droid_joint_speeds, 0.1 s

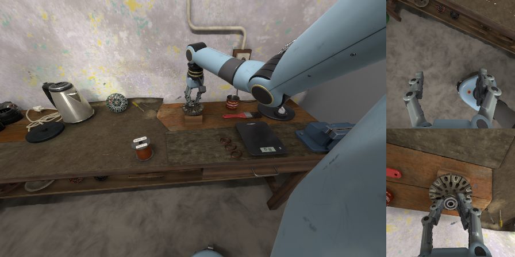R joints 28 33 65 26 -85 16, 522 -537 122, 15 -9 -98, 49 87 0, 30. L joints 11 10 106 20 -95 162, 489 247 161, 34 -18 -92, -41 -91 3, 104. Torso joints 545. Camera 126 -65 472, 49 -58 -65, -77 -64 0

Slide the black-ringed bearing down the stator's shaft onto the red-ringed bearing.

[0.20, -0.03, -0.31, 0.00, -0.10, -0.10, 0.80, 0.00, 0.00, 0.00, 0.00, 0.00, 0.00, 0.00, 0.000]
